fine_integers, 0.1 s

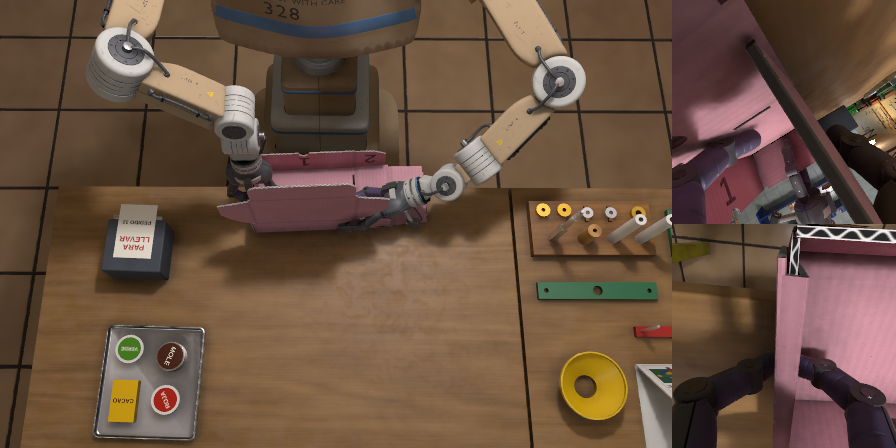R 397 -129 823, 17 1 -98, -7 100 0, 3, tips 0 -11 142, 0 9 142. L 424 69 826, 12 -86 -49, 87 -15 47, 51, tips 0 42 146, 0 -26 144. Base. Camera 859 47 2103, -31 0 -95, -1 100 0
39685,-12891,82345,-996,29645,42,278,0,-1053,14248,0,885,14187,42393,6854,82557,17928,11519,-5176,5063,0,4164,14619,0,-2559,14417,0,0,0

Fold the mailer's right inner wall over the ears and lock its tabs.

39681,-12728,82196,-1004,29661,94,0,0,1056,13104,0,-1825,12662,42505,7181,81324,17962,11460,-4844,5999,0,3868,14606,0,-3756,14693,3,1,0
